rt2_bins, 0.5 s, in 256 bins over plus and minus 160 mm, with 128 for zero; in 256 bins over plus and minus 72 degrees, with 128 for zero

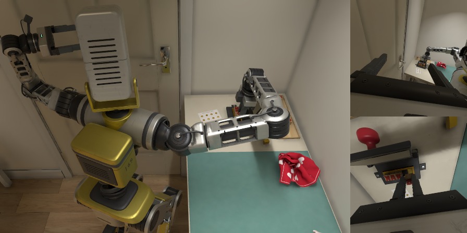R 442 -347 73, -4 11 -99, -90 -43 -1, 17. L 215 267 444, 70 -71 -7, -71 -69 -12, 110. Base. Camera -474 -446 974, 63 29 -72, 40 -92 -2

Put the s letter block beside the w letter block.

0 128 128 125 128 129 126 255 128 128 128 128 128 128 0 128 128 128
